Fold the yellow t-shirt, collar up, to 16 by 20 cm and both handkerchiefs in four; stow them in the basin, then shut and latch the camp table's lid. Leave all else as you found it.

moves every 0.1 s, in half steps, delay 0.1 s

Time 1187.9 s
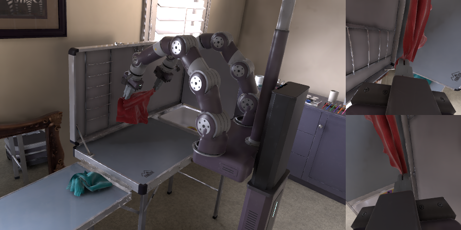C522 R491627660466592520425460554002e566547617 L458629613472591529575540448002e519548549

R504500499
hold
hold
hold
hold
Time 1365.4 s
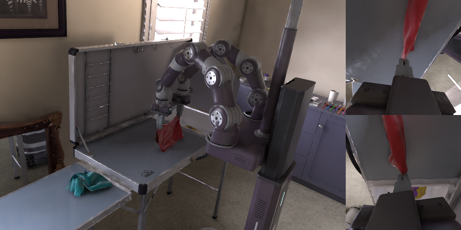C522 R527662661500600500408500540002e573558639 L505664612500600500592500460002e535554574

R493482507501476502500 L539482493499476498500
R496488508500474500500 L542488493500474500500
R498492508500474500500 L545490495500474500500
R498492508500474500500 L550492499499472498500
R497492507500474500500 L554494501499472498500
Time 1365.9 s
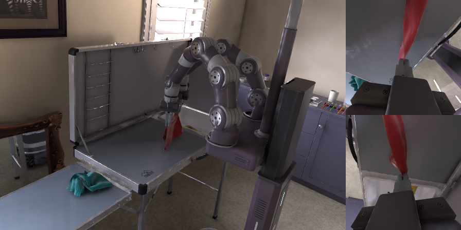C522 R526658664500600499402500518002e573557639 L516659610500600500598500482002e543549572

R497494507500474500500 L554494501500474500500
R499496506501474502500 L553494503500474500500
R499496503501472502500 L551496504499474498500
R498498501500472500500 L549498505499474498500
R496500501500474500500 L548500506502472499500
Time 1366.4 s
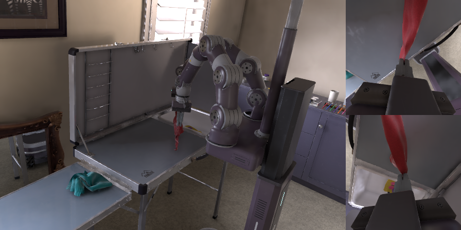C522 R525657665500600500400500492002e573558640 L530659611500600499600500507002e550547572

R496500498500474500500 L545500508502472499500
R495500496500472500500 L545500508500474500500
R494502495501474502500 L545502508500474500500
R495502493501476502500 L543504509502474499500
R497502492500478500500 L536502509501478497500
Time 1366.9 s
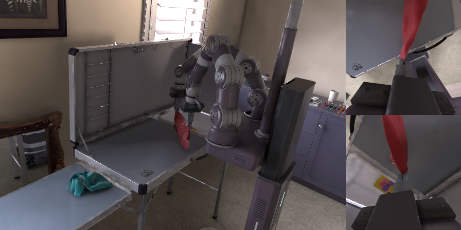C522 R523658665500600500405500468002e572558640 L542659614500600500595500533002e556547573

R497502495500484500500 L527502508499484498500
R498502497500492500500 L515502504500492500500
L506500498
hold
R501496497 L501498497
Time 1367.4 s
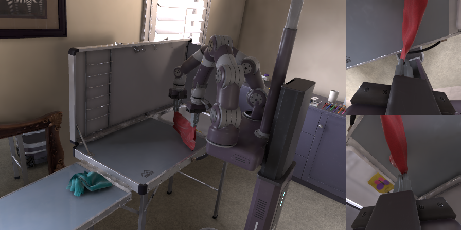C522 R523659665500600500409500459002e571559640 L547660615500600500591500542002e557547574

hold
hold
hold
hold
hold
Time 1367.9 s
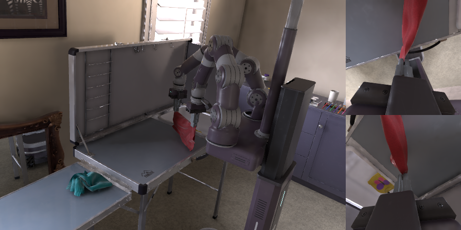C522 R523658664500600500409500459002e571559640 L547660615500600500591500542002e557547574

hold
R502498499500498500500
hold
hold
hold
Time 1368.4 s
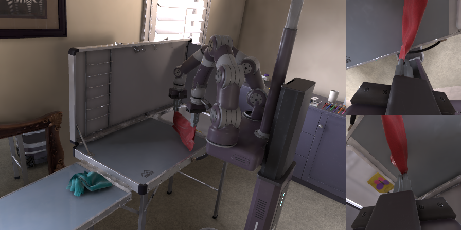C522 R523658665500600499409500458002e571559640 L547660615500600500591500542002e557547574

R502510496 L503510498
R503522493 L504524495
R500530490 L501532494
R496532488 L497534492
R485528486 L487530487
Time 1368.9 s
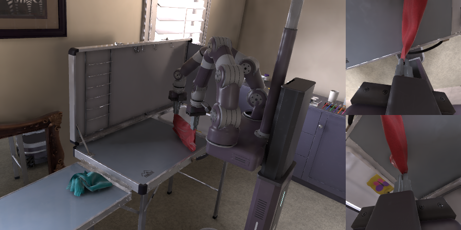C522 R523664663500600499409500458002e569562640 L547665614500600500591500542002e556550577

R474522484 L474524484
R465520481 L465520481
R459520480501498502500 L458520478
R460520481 L459520480501498502500
R465522481502500503500 L465522481502498503500
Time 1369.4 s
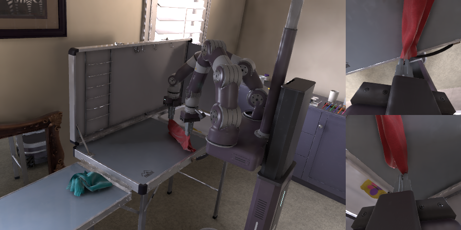C522 R514670659500600500410500457002e562569638 L538672610501600500591499542002e549554579

R469524483 L469524483502500503500
R469524483501500504500 L470524482502500503500
R467524484501500504500 L469526483504500502500
R469526483501500504500 L467526484504500502500
R469528483501500504500 L468526481502500503500
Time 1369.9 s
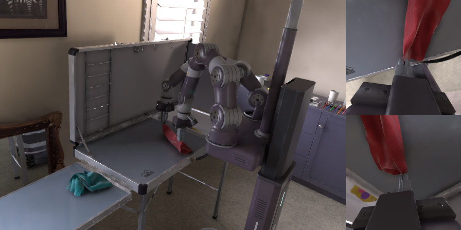C522 R504677654498600501409498458002e556578636 L529679606499600503591499542002e542558579

R469526483501500504500 L469526483502500503500
R469524483501500504500 L469526483502500503500
R470524484501500504500 L469526483502500503500
R470524484501500504500 L469524483503500505500
R467524484501500504500 L467522484
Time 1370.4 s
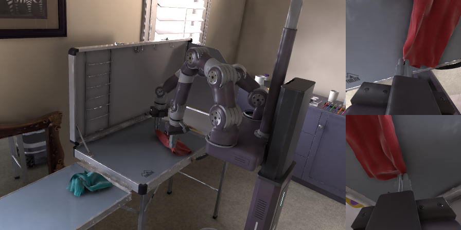C522 R496685650495600501409496458002e551587634 L520687601497600505591500542002e535564579

R466522482501500504500 L466522482
R466522482 L465522481499498503500
R466520482501500504500 L465520481501498504500
R467520484 L466518482
R471514486 L473512485
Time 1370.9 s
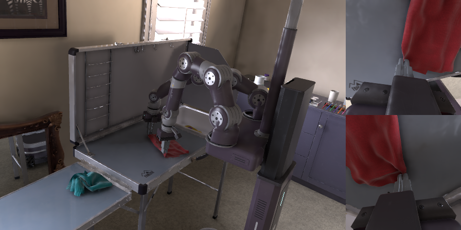C522 R486691646492600502410494458002e547598631 L510693597495600506591502542002e527570577

R479510488 L479508488501500502500
R490504492 L490504492
hold
hold
hold
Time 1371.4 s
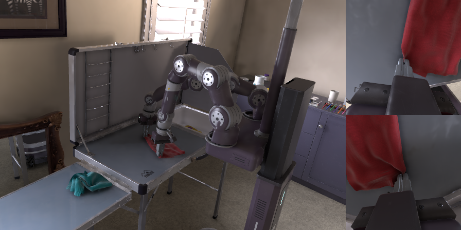C522 R482693643492600502410493458002e545602630 L506695595494600506591502542002e525571576

hold
hold
R509484503 L509486503498500501500
R516470506 L519470506498502501500
R524456510500502500500 L527456511
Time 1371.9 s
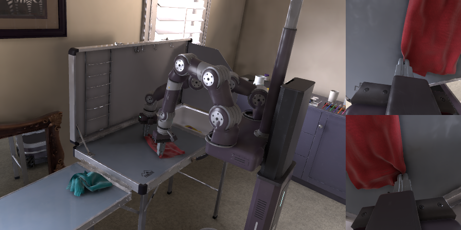C522 R483690644492600502410493458002e546598631 L508692596494600506591503541002e527568576

R530446511499504498500 L531448513499502498500
R531442513 L530444511498504497500
R532444515499502496500 L526444513498504497500
R533444516499504496500 L521446512498502497500
R533444516501506497500 L516444513498504497500
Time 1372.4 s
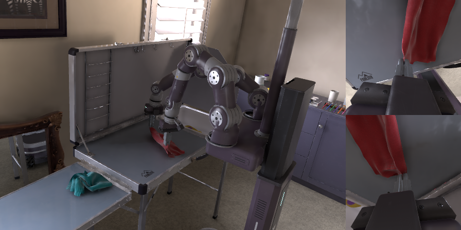C522 R491676648493600501408494461002e552583632 L515678599495600505592503539002e536557573

R533440516500510500500 L512440511499510498500
R534436518500514500500 L510438510500514500500
R535434519500514500500 L508436512501514502500
R535436519500516500500 L505436511501516502500
R534442521498516501500 L504442509501516502500
